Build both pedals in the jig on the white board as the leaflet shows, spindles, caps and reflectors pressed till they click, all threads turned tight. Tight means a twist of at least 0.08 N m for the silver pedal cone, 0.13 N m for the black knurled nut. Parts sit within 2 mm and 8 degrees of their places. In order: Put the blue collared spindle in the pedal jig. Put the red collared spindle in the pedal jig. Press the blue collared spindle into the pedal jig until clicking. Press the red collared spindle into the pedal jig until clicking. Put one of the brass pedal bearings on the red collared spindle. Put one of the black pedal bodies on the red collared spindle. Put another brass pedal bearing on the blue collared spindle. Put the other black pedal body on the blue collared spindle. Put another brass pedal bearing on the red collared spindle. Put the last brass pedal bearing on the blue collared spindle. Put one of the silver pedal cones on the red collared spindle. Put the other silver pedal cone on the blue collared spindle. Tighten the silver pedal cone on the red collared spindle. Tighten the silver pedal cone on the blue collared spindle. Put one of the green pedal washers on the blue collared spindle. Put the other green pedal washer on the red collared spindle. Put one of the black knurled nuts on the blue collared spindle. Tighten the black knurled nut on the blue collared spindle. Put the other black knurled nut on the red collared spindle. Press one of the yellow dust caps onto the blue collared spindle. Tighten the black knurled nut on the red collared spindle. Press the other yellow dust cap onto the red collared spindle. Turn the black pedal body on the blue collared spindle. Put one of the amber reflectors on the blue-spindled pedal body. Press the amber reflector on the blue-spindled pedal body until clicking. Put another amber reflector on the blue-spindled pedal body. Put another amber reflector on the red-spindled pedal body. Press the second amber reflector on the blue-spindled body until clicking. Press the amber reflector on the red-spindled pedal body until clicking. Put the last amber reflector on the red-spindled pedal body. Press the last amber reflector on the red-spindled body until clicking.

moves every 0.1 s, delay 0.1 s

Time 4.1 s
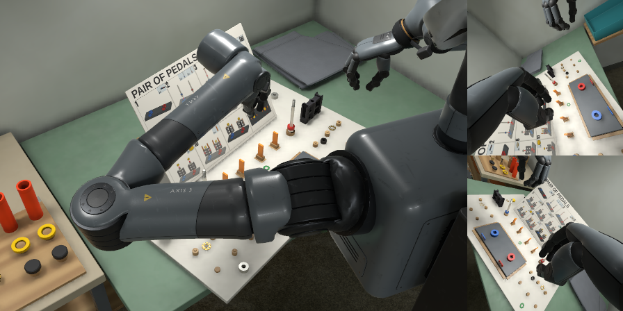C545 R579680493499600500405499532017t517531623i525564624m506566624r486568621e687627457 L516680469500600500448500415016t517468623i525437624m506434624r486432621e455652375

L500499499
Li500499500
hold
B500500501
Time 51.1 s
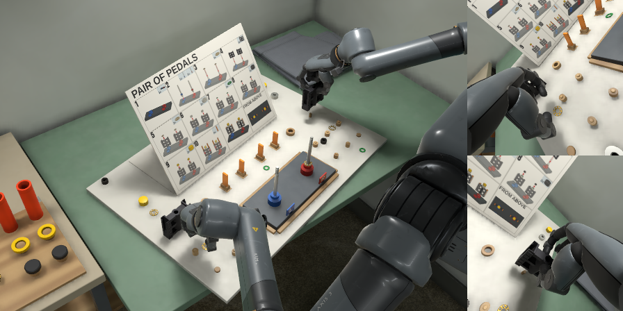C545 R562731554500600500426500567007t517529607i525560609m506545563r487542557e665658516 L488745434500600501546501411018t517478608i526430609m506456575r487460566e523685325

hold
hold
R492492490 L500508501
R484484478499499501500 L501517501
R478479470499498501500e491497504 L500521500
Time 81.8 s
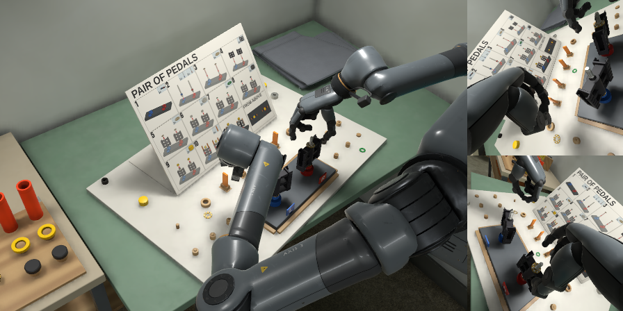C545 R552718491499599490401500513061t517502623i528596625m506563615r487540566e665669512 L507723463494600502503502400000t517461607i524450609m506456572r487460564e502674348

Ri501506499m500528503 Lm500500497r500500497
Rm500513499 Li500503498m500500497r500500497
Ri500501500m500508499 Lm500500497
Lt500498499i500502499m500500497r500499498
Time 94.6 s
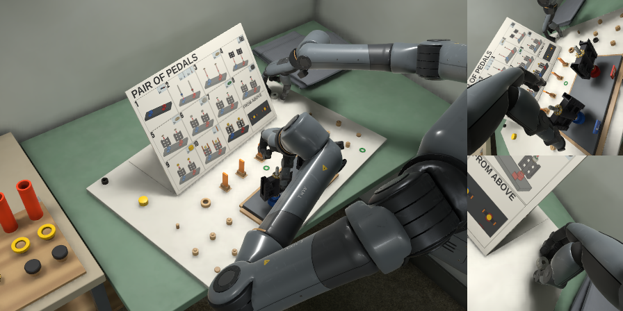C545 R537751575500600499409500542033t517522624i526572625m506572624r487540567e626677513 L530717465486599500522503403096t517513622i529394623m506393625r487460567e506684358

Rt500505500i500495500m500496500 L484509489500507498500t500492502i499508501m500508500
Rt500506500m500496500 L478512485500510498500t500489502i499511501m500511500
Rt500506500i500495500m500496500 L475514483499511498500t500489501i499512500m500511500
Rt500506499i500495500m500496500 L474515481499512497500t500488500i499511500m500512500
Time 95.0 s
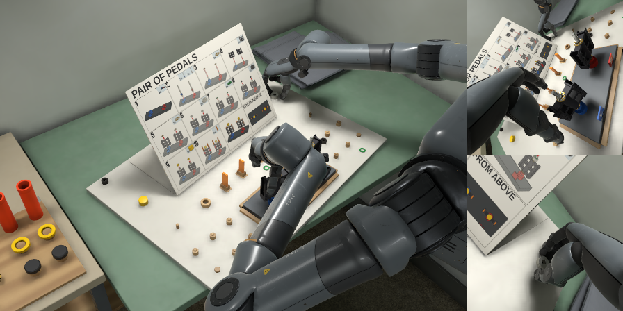C545 R537751575500600499409501542026t517525624i525567625m506568624r487540567e626677513 L523721460488599501511503401084t517504624i528404625m506403625r487460567e505680350

Rt500506499i500495500m500496500 L475515479499512497500t500490500i499512500m500512500
Rt500506499i500495500m500495500 L479515475499512497500t500490500i499512500m500512500
Rt500505500i500495500m500495500 L483515472500512497500t500489500i499512500m500512500
Rt500501500i500499500m500498500 L488514470500511497500t500490500i499511500m500512500
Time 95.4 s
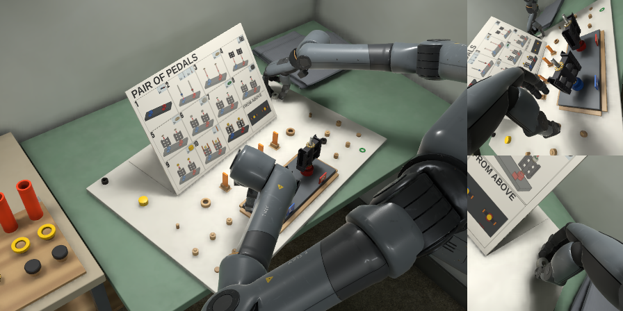C545 R537751575500600499409501542018t517528624i525562625m506563625r487540567e626677513 L513728450493600502493501400056t517491624i527419625m506418625r487460567e504669338

Rt501504499i500499499r500500499 L492514468499511497500t500491500i500505500m500505500
Rt501509497i500497498m500498498r500500497 L496513467499511498500t500496500i500501500m500502500
L499512467499510498500t500498499i500503499m500503499r500500499
Rt501509498i500496499m500497499r500500497 L501512467499509497500i500502500m500503500r500499500
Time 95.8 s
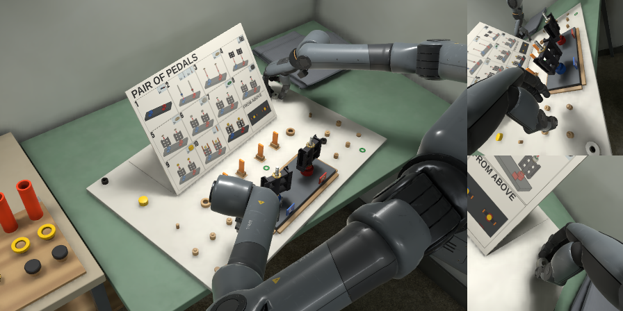C545 R537751575500600499409501542016t517529623i525561624m506562624r487540565e625677513 L510734436496600502477501403039t517481624i526426625m506425625r487460567e505657329

R500500500m500496499r500500497 L501511467499509497500t500499500i500501500m500501500r500499500
R500496500r500500497 L501510470499508498500t500495500i500501500m500501500r500500499
R500492500r500500497 L502508476499507499500t499500500i500499500r500501500
R500487501 L502507480499506499500t500497500i500502500m500503500
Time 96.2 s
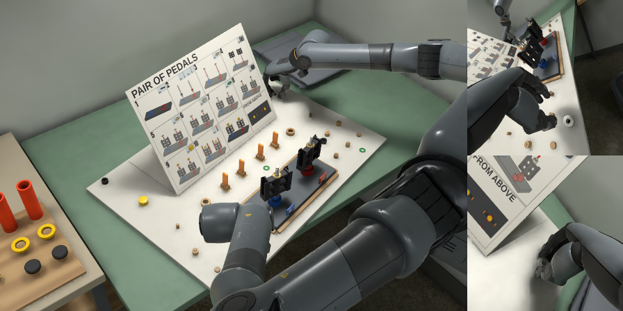C545 R537750575500600499409500542016t517530623i525561624m506563624r487540561e626677513 L511739423500600502465501406034t517479623i526429624m506428625r487459566e507647324

R500482500r500501497 L501505484499505499500t500499500i500500501m500501500r500500501
R500476500 L501503491t500499500i500500501m500499500
R500474500 Li500499500
R501483500r500501499 L500500500m500499500
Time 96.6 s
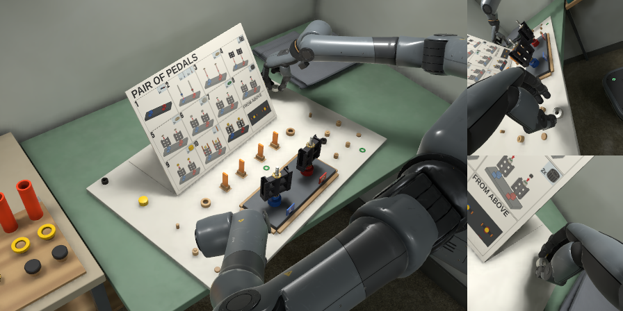C545 R537742575500600500409500542016t517530623i525561624m506563624r487541558e629675515 L511741418501600501460501409033t517478623i526428625m506429624r487460567e508643322

R500494500
R500500500
hold
R502498499500499500500 L500502500
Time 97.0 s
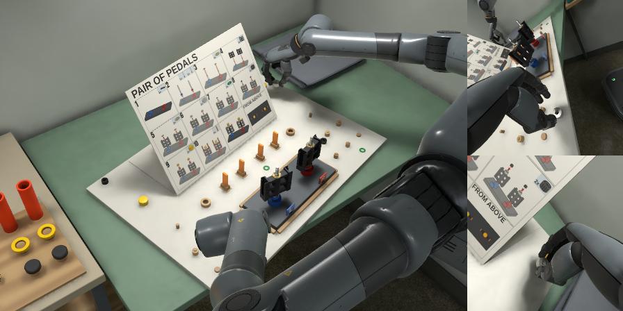C545 R537739575500600500409500542016t517530623i525561624m506563624r487542557e631674516 L511741418501600501460501408033t517478623i526428625m506428624r487460567e508644322

R512491492500494500500 L500509500e497504504
R523484485500488500500 L500517500500500499500
R530478481500484500500e540483507 L500520500
R532475477499482500500 L501519499
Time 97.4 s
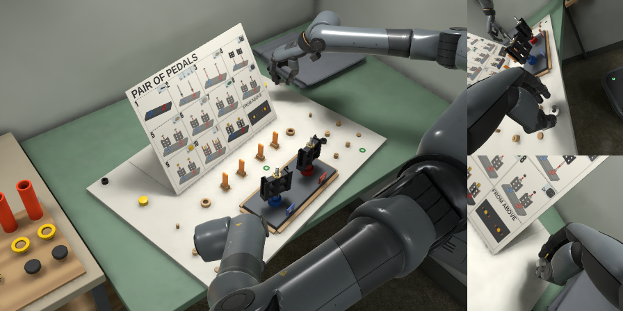C545 R543734571500600500405500531016t517530623i525561624m506563624r487542557e638672517 L511746418502600501460501408033t517478623i526428625m506428624r487460567e507646324

R529476469499482500500 L500515499
R523477461499483500500 L500512499
R516480454499486500500
R509483451499489500500 L500502500
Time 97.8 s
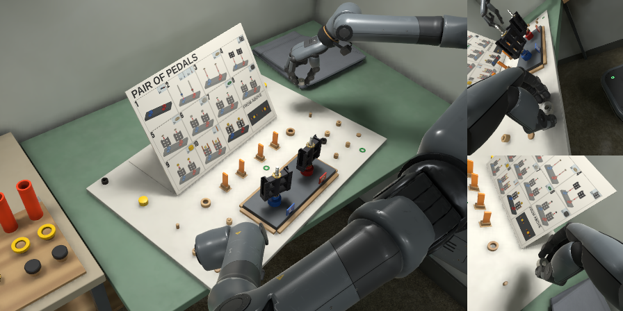C545 R554724557500600500400500507015t517530623i525561624m506563624r487542557e655664518 L511752418502600501460501409033t517478623i526428625m506428624r487460567e507651325

R503486449499491499500
R499488449499492499500
R498489448499493500500
R498489449499494500500
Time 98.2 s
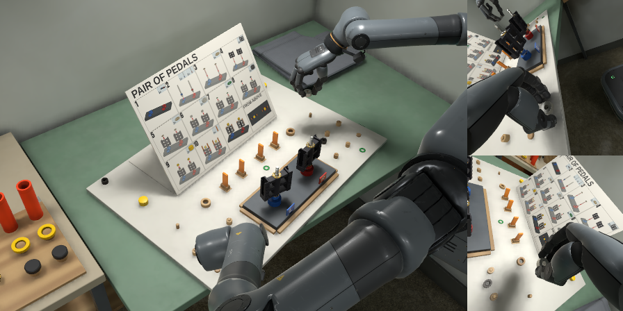C545 R555719535501600500400501494015t517530623i525561624m506563624r487542557e664659516 L511752418502600501460501409033t517478623i526428625m506428624r487460567e507651325

R498490449499494500500
R498490448500493500500
R498490448500493500500
R498490450499493500500
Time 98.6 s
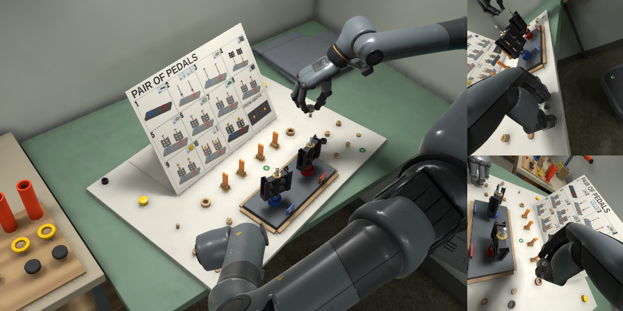C545 R554714513501600500401501484015t517530623i525561624m506563624r487542557e666658516 L511752418502600501460501409033t517478623i526428625m506428624r487460567e507651325

R497490452499494500500e494502502
R497492456499494500500e492504502
R498501469499493500500
R499509481500492500500
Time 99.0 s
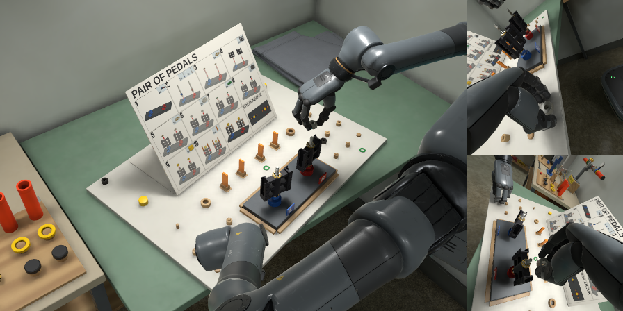C545 R553711493500600500403500475015t517530623i525561624m506563624r487542557e664659516 L511752418502600501460501409033t517478623i526428625m506428624r487460567e507651325

R500508492500494500500
Lt500500501
hold
hold
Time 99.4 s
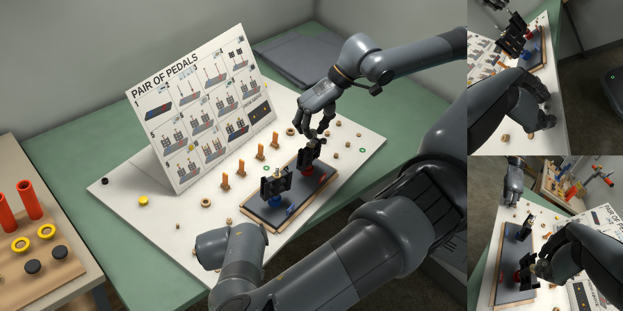C545 R553713490501600500405500469015t517530623i525561624m506563624r487542557e663662516 L511752418502600501460501409033t517478624i526428625m506428624r487460567e507651325

R499501500 Lt500496500i500503500m500503500
R499502500500501499500t499507498m500495498r500501499 Lt500493499i499505500m500505500
R499502500 Li499505500m500505500
R499503500 L500501500t500493499i499506500m500505500
R500505500 Li499506500m500505500
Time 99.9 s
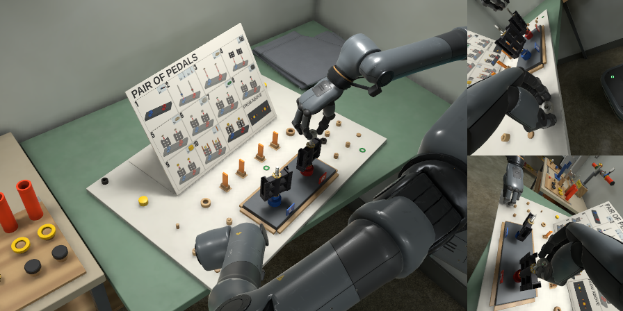C545 R553714490501600500405501469015t516530623i525560624m506563624r486543556e662662516 L511752418501600500460501408027t517476624i525433625m506433625r487460567e507651325

R500507501 Li499506500m500505500
R500509501 Lt500496500i499506500m500505500
R500511500 Lt500501500i500503499m500501500
R500510499 Lt500496499i500503499m500501499r500500499
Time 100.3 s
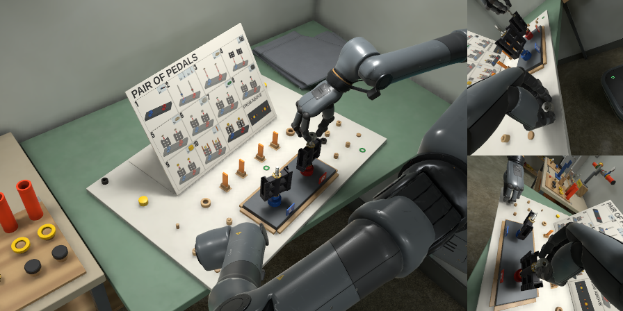C545 R553717490501600500405501469015t516530623i525560624m506563624r486543556e662664516 L511752418502600501460501409018t517472624i525438626m506438625r487460567e507651325

R500508500 Lt501491498i500504498m500503498r500500497
Rt501508498
R500501500 Li500505499m500504499r500500497
Lr500500497
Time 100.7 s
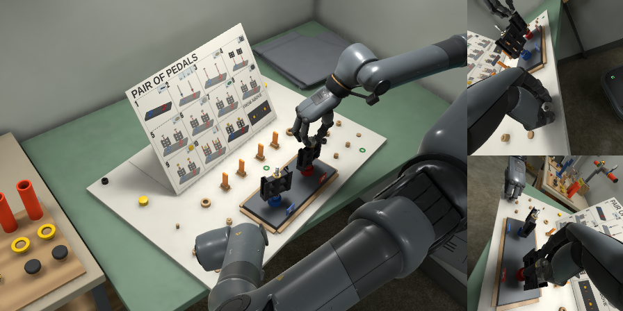C545 R553720490501600500405501469015t516530623i525560624m506563624r486543556e662665515 L511752418502600501460501409016t517471624i525439625m506438624r487460564e507651325

Lr500500497
L500497500
L500492500r500500497
L500486501t501493498i500504499m500503499
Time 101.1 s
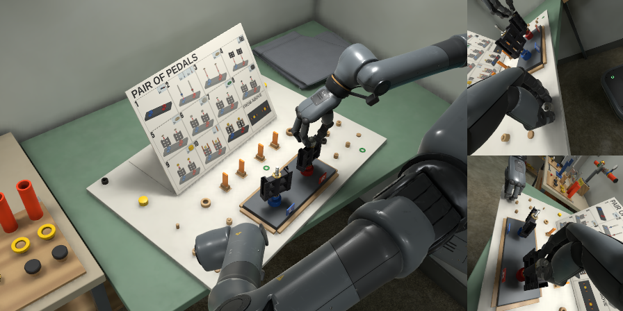C545 R553720490501600500405501469015t516530623i525560624m506563624r486543556e662666515 L511751418502600501460501408016t517471624i525439625m506438625r487460561e507651325

L500482501t501494499i500503499m500502499r500499498
L501476501
L500474501r500499500
L500483500
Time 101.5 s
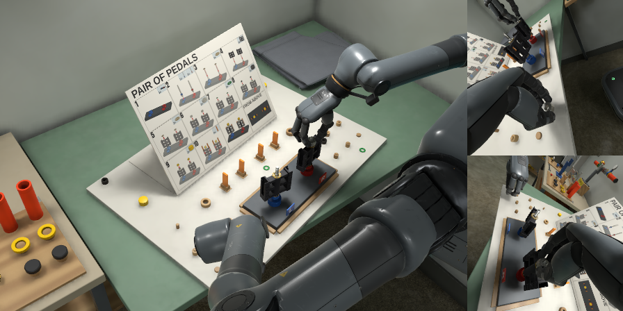C545 R553720490501600500405501469015t516529623i525560624m506562624r486543556e662666515 L511744418502600501460501408016t517471624i525439625m506438625r487459559e507645323

L500494500
hold
L500500500
Rt501506499i500498500m500496499
Rt500502500i500499500m500499500
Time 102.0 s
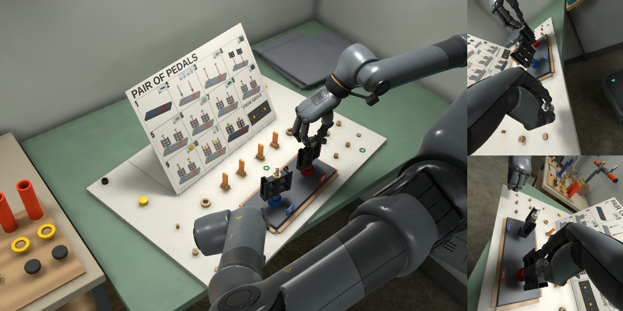C545 R553720490501600500405501469016t517529623i525561625m506563624r486543556e662665515 L511739418502600501460501409016t517471624i525439625m506438625r487459559e508642323

Rt500499500i500501500m500501500
Rt500499500m500501500
Rt500498500i500502500m500502500
Rt500498500i500503500m500502500
Rt500496500i500504500m500504500
Rt500498500i500505500r500499502
Ri500504500m500503500r500499505
Ri500503500r500499505
